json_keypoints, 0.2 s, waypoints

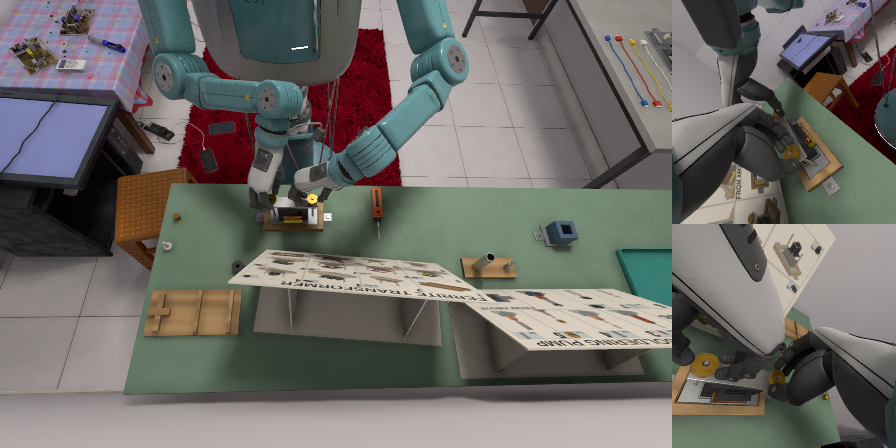R 496 -15 906, 0 0 -100, 88 -47 0, 22, tips 14 28 124, 24 64 125, 6 65 126. L 497 80 905, 0 0 -100, 2 100 0, 21, tips 15 -29 124, 24 -65 125, 5 -64 124. Base. Camera 868 86 1558, -42 6 -90, 3 100 6
{"right": {"points": [495.6, -15.6, 1025.5, 477.3, -5.5, 905.6, 514.1, -24.9, 905.5], "thumb": [14.2, 27.8, 124.5], "index": [23.6, 63.8, 124.6], "middle": [6.1, 64.9, 125.5]}, "left": {"points": [497.2, 80.2, 1025.5, 497.7, 100.4, 905.5, 497.0, 59.5, 905.5], "thumb": [15.4, -28.6, 124.2], "index": [24.0, -65.2, 124.9], "middle": [5.3, -63.9, 124.2]}, "base": [0.0, 0.0, 0.000]}

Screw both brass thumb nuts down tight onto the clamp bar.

{"right": {"points": [495.7, -15.6, 1032.5, 473.4, -7.4, 912.6, 518.0, -23.0, 912.5], "thumb": [14.2, 24.7, 124.5], "index": [23.6, 67.9, 124.6], "middle": [6.1, 68.9, 125.5]}, "left": {"points": [496.5, 80.8, 1032.5, 493.7, 102.8, 912.4, 499.6, 58.4, 912.5], "thumb": [15.4, -26.6, 124.2], "index": [24.0, -68.2, 124.9], "middle": [5.4, -66.3, 124.2]}, "base": [0.3, 0.0, 0.000]}
